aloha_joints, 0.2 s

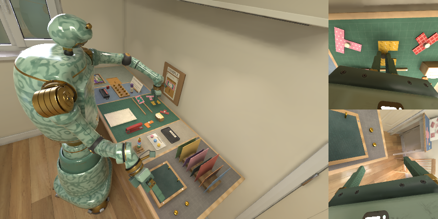R joints 25 -9 42 127 135 101 63, 437 -502 144, 56 -49 -67, 31 -63 72, 110. L joints 87 38 -102 67 113 -83 63, 575 305 47, 1 0 -100, 17 -99 0, 14. Torso joints 326. Base. Camera 327 -767 777, 25 77 -59, 97 -19 15
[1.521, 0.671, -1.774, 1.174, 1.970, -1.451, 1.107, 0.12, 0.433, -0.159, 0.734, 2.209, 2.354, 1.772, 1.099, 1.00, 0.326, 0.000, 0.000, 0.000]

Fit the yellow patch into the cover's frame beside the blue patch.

[1.570, 0.877, -1.807, 1.475, 1.937, -1.454, 1.324, 0.00, 0.433, -0.159, 0.734, 2.209, 2.354, 1.772, 1.098, 1.00, 0.326, 0.000, 0.000, 0.000]
